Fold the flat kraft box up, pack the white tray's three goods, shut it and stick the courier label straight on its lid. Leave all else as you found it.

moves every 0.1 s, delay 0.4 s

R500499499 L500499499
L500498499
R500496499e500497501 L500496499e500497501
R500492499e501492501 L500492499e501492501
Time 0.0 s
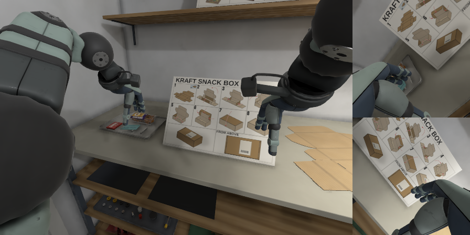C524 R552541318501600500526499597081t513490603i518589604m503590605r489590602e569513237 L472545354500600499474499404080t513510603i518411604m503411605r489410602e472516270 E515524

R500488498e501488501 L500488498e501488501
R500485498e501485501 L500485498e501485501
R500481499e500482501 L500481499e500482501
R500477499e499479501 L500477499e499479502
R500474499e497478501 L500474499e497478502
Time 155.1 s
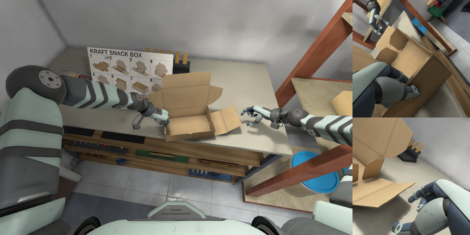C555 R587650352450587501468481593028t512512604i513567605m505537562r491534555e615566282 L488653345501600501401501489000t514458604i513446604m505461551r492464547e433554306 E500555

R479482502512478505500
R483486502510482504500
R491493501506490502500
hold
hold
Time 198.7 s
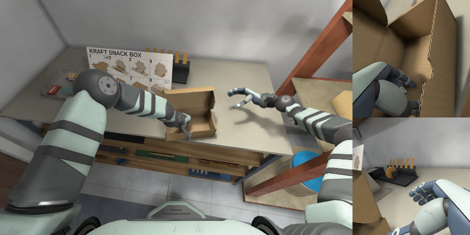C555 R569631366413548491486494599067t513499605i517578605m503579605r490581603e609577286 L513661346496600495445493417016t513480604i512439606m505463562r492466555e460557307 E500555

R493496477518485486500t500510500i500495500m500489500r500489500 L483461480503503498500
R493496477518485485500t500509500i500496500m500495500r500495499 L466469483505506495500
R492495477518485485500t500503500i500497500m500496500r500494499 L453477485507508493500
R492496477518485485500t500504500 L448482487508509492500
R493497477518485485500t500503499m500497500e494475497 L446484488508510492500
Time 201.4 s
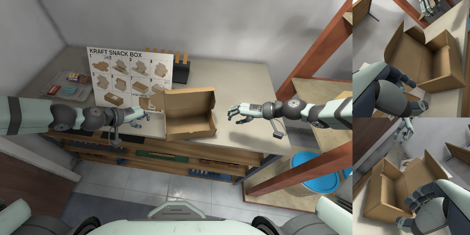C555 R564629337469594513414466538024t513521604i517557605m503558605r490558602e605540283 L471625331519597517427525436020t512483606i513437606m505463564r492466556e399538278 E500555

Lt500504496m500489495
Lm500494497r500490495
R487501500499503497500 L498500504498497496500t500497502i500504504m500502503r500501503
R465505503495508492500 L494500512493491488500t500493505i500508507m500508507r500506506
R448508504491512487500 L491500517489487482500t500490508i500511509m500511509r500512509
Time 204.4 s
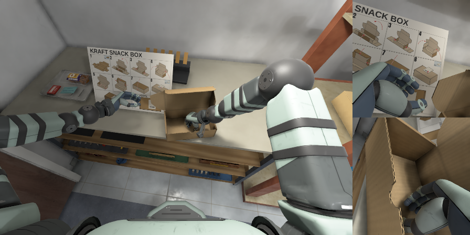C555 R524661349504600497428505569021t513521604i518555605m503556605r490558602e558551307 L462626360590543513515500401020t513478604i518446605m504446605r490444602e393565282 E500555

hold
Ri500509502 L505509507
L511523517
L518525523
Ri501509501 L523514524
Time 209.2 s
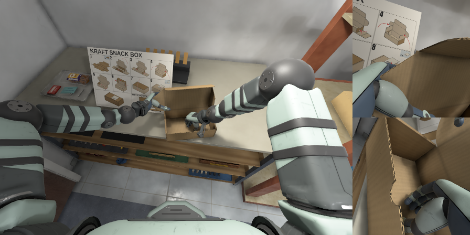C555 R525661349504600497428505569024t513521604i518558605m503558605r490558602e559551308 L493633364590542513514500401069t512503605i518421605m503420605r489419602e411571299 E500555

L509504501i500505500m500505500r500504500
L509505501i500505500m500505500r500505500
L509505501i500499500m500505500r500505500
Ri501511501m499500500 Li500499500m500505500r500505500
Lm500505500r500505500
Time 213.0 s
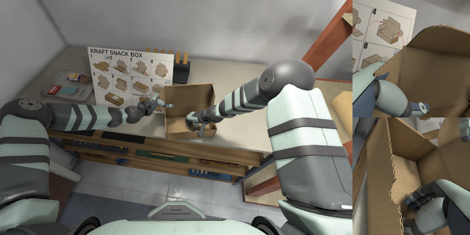C555 R525661349504600497428505569024t513521604i518557605m503558605r490558602e559551308 L498633366589543515516500401036t512485605i517435605m503438605r490438602e415572301 E500555

L492501497t500502500i500498500r500498500
Rm501500500 L489500496t500506500i500495500m500495500r500494500
L483499494t501510499i500492500m500492500r500491500
L478498492t501514498i500489500m500489500r500489500
Ri500508502m500500501 L477499490t501512499i500488500m500488500r500488500
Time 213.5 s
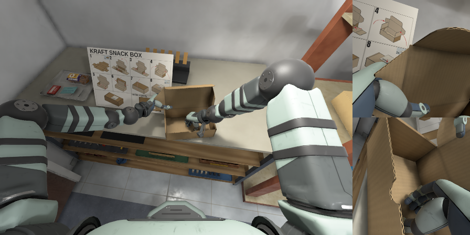C555 R524661349504600497428505569024t513521604i518558605m503558605r490558602e558551307 L495634364589543513515500401038t512486605i517434605m503437605r490437602e413572300 E500555

L477499491t500508500i500491500m500490500r500490500
L475500491t500503500
Rm499500500 L470500492i500499500
L466500493i500502500e478501480
L464499493e479502479
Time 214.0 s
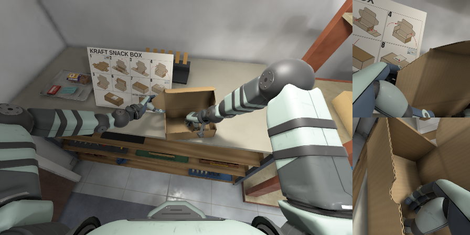C555 R525661349504600497428505569024t513521604i518558605m504558605r490558602e559551307 L486634360590543513515500401063t513499604i518422605m503426605r490425603e406571295 E500555

L467500493e484499482
Ri501508501 L480500496
L493500499
hold
hold
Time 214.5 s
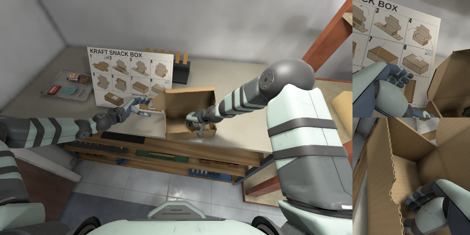C555 R524661349504600497428505569023t513521604i517557605m503557605r490558602e559551307 L469634356590543513515500401070t513502604i518419605m503420605r489419603e395570285 E500555

L510500522500502500500
L519499541500503500500
Rm501500500 L526500539
L526501525
L523501506
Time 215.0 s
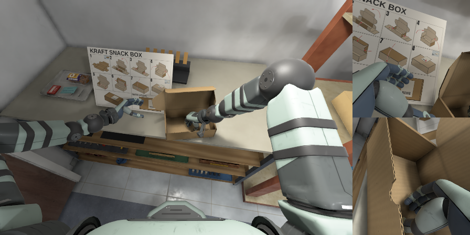C555 R524661349504600497428505569023t513521604i517557605m503557605r490558602e559551307 L464634355590543513514500401070t513502604i518419605m503420605r489419603e393569282 E500555

Ri501508502m500501501 L520500493
L519500485
Rm500501501 L521499485
L524498490
L526497496
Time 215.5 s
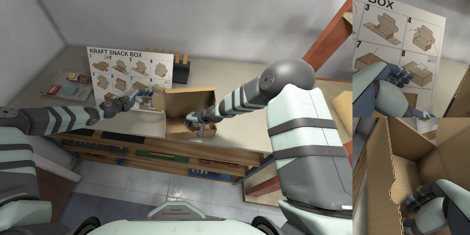C555 R524661349504600497428505569023t513521604i518557605m504557605r490558602e558551307 L475634369590542510511499401070t513502604i518419605m503420605r489419603e405572294 E500555

Rm499502501 L526497502t500500501
Rm499502500 L523498506t501500501
L515498505
hold
hold
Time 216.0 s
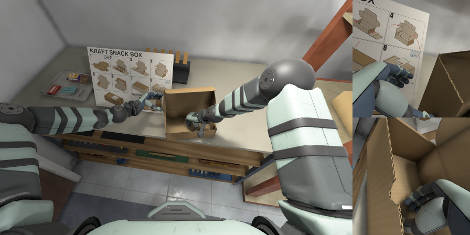C555 R525661349504600497428505569023t513521604i518557605m504557605r490558602e559551307 L487633364590542510512500401070t512502604i518419605m503420605r489419603e408571297 E500555

Lt502500500
hold
Ri500508502
L502500500t501499500i500504500m500504500r500502500
Rm500500501 L505501500t500497500i500506500m500505500r500504500
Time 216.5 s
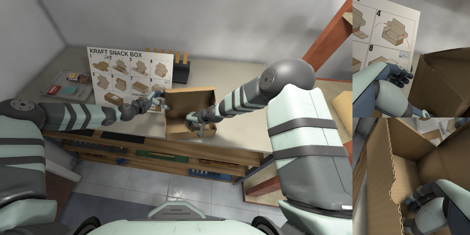C555 R524661349504600497428505569024t513521604i518557605m503558605r490558602e559551307 L493633366590542510512500401070t512502605i518419605m503420605r489419603e412571299 E500555

Rm500499500 L508502500i500506500m500505500
L509502500t500497500i500506500m500505500r500504500
Ri501509501 L509502500t500503500i500506500m500505500r500504500
L509502500i500506500m500505500r500504500
L509502500i500505500m500505500r500504500
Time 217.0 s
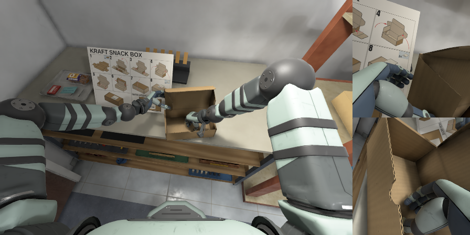C555 R524661349504600497428505569024t513521604i517557606m503559605r490558602e559551307 L494633366590542510512500401066t512501605i518423605m503422605r490420603e413571300 E500555

L508502500i500505500m500505500r500504500
L506501500t501501500i500505500m500505500r500504500
Li500505500m500505500r500505500
Li500505500m500505500r500505500
Ri501508501 Li500505500m500505500r500505500
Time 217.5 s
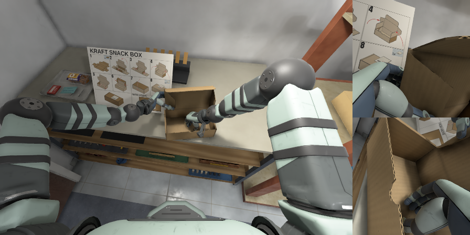C555 R524661349504600497428505569024t513521604i517557606m503558605r490558602e559551307 L498634366590542510512500401060t512503605i517431605m503430605r490426603e416572301 E500555

L501500500i500504500m500505500r500505500
Li500504500m500505500r500505500
Li500504500m500505500r500506500
Rm501500500 L500500500i500504500m500505500r500506500
Li500504500m500505500r500506500
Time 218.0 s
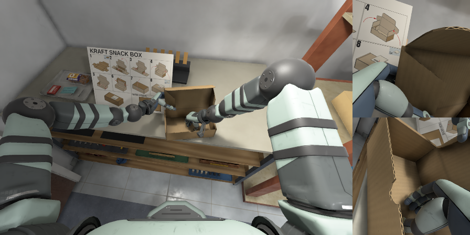C555 R524661349504600497428505569024t513521604i517557606m503558605r490558602e558551307 L499634366590542510512500401055t512505605i517438605m503436605r490432603e417572302 E500555

Li500504500m500505500r500506500
Ri501508501 Li500504500m500505500r500506500
Li500505500m500505500r500506500
Li500505500m500505500r500506500
Li500503500m500505500r500506500
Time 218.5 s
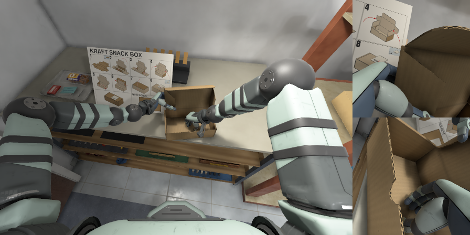C555 R524661349504600497428505569024t513521604i518557605m503557605r490558602e558551307 L500634366590542510512500401048t512505605i517444605m503444605r490441603e417572302 E500555

Rm499500501 Li500499500m500506500r500506499
Ri501508502 Lt500495501i500503499m500501499r500506499
Lt501488502i500506498m500502498
Lt501480502i500510497m501503497r500502499
Lm501504498r500503499
